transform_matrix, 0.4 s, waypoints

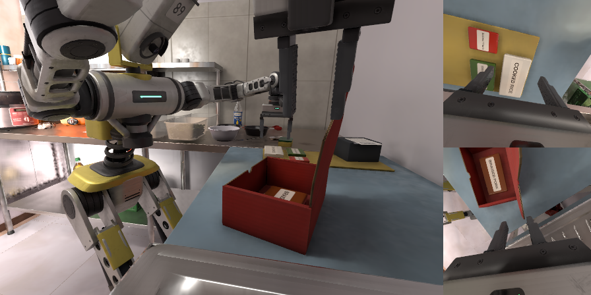R 586 -164 239, -1 26 -97, 100 3 0, 39. L 347 397 94, 0 0 -100, -93 -36 0, 91. Base. Camera 637 -424 249, -53 81 -24, 83 55 1
right matrix: -0.030 1.000 -0.009 0.586 0.965 0.031 0.261 -0.164 0.262 -0.001 -0.965 0.239; gripper: 0.039
left matrix: 0.365 -0.931 0.000 0.347 -0.931 -0.365 0.001 0.397 -0.001 0.000 -1.000 0.094; gripper: 0.091
base: 0.000 0.000 0.000

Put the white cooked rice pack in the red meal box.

right matrix: -0.030 1.000 -0.010 0.586 0.965 0.031 0.261 -0.164 0.261 -0.002 -0.965 0.239
left matrix: 0.376 -0.927 0.000 0.348 -0.927 -0.376 0.003 0.402 -0.003 -0.001 -1.000 0.023
